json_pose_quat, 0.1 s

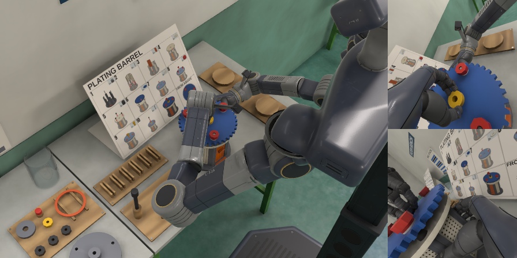R 456 -34 85, -39 91 -14, 92 39 0, 86, tips 15 -8 124, 21 93 126, 4 94 126, -13 93 122, -28 91 108. L 432 18 173, 1 -2 -100, -50 87 -3, 27, tips 15 -26 124, 24 -68 125, 6 -68 125, -10 -43 56, -22 -42 51. Base. Camera -102 819 1331, 37 -50 -78, -79 -61 2
{"right": {"position": [0.456, -0.034, 0.085], "rotation": [0.547, -0.415, -0.631, -0.361], "gripper": 0.086, "thumb": [0.015, -0.008, 0.124], "index": [0.021, 0.093, 0.126], "middle": [0.004, 0.094, 0.126], "ring": [-0.013, 0.093, 0.122], "little": [-0.028, 0.091, 0.108]}, "left": {"position": [0.432, 0.018, 0.173], "rotation": [0.004, -0.258, 0.966, -0.013], "gripper": 0.027, "thumb": [0.015, -0.026, 0.124], "index": [0.024, -0.068, 0.125], "middle": [0.006, -0.068, 0.125], "ring": [-0.010, -0.043, 0.056], "little": [-0.022, -0.042, 0.051]}, "base": [0.000, 0.000, 0.000]}

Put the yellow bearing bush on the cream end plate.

{"right": {"rotation": [0.548, -0.415, -0.631, -0.361], "gripper": 0.072, "thumb": [0.015, 0.021, 0.127], "index": [0.020, 0.075, 0.127], "middle": [0.004, 0.087, 0.125], "ring": [-0.013, 0.089, 0.122], "little": [-0.028, 0.092, 0.109]}, "left": {"position": [0.432, 0.018, 0.174], "gripper": 0.013, "thumb": [0.015, -0.027, 0.124], "index": [0.024, -0.067, 0.125], "middle": [0.006, -0.067, 0.125], "little": [-0.021, -0.041, 0.051]}}
